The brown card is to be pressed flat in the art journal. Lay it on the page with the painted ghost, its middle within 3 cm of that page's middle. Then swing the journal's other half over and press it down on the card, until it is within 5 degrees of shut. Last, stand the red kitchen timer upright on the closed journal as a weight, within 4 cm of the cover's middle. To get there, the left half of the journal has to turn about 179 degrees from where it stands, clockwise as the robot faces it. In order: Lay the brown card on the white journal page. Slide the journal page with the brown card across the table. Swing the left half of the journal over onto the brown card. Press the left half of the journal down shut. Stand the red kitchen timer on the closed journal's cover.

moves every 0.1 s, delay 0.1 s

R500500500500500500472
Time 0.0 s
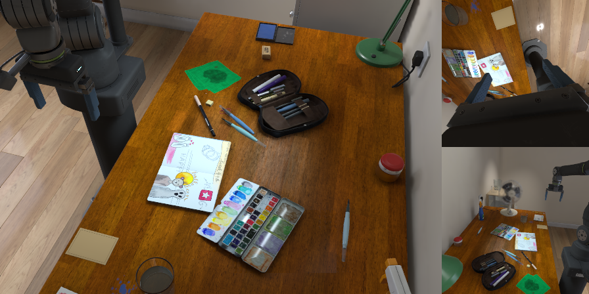C549 R424641396500600500404500526110

R500502499500495500500
R500505498500488500500
R500510496500483500500
R500515494500481500500
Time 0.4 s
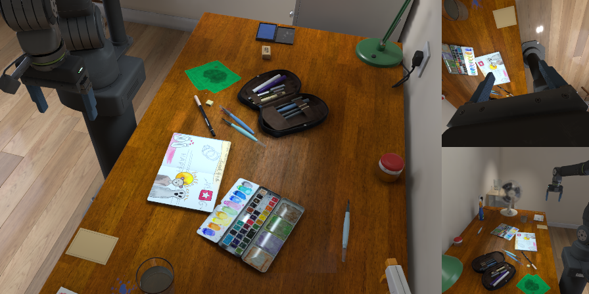C549 R424643395500600500401500515085

R500522492500481500500
R500528490500480500500
R500533488500480500500
R500537486500480500500
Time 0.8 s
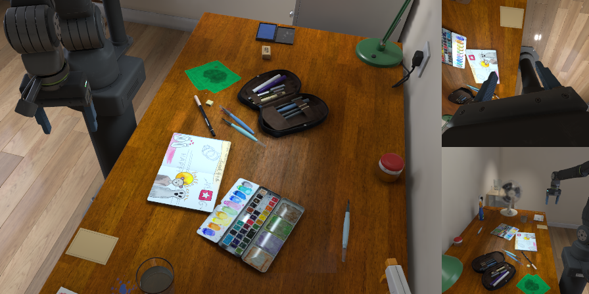C549 R424652392500600500401500487082

R500538486500480500500
R500538486500480500500
R500539485499480500500
R499538485499480500500
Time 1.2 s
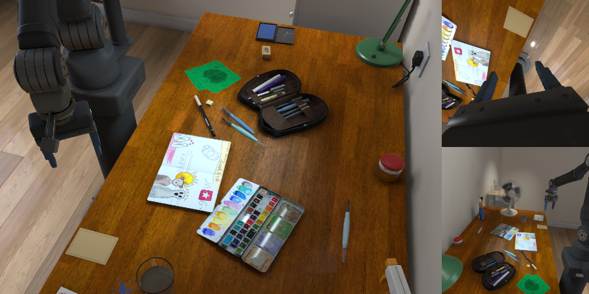C549 R424668386500600501409500459082

R499538486500480500500
R500538486500480500500
R500539485499480500500
R500538485499480500500
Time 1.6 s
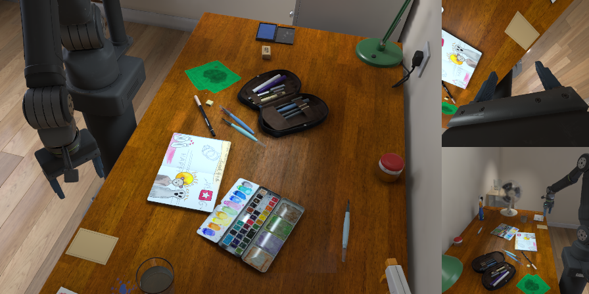C549 R424685380500600500425500434082

R500537486500481500500
R500539485500480500500
R500537484500480500500
R500533483499480500500
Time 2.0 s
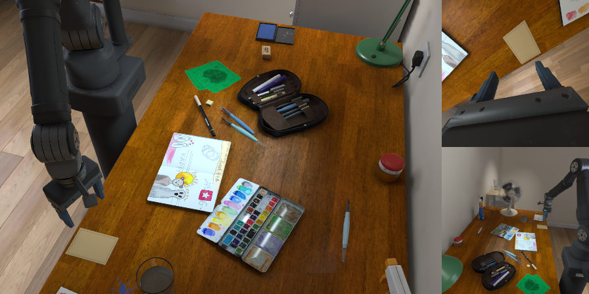C549 R424701373500600500447500415082

R500525484499481500500
R500520485500481500500
R500514487500486500500
R500509491
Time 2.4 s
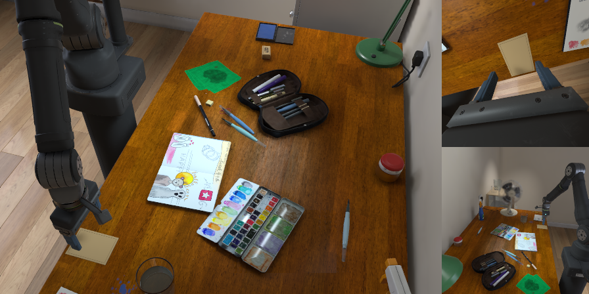C549 R424711367500600501471500404082

R500505495
hold
hold
hold
R500504501
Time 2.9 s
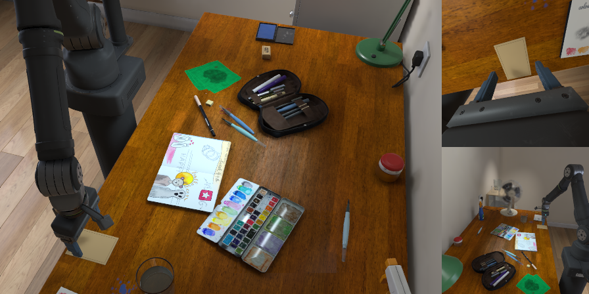C549 R424713365500600500474500403082

R499509501
R499517501
R499523502
R499522501
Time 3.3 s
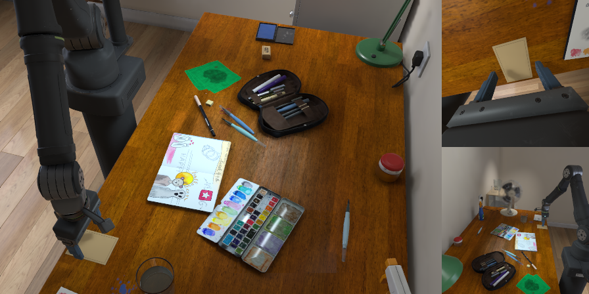C549 R424718365500600500474500403082

R499518501
R500511500
R500507500
R500504500
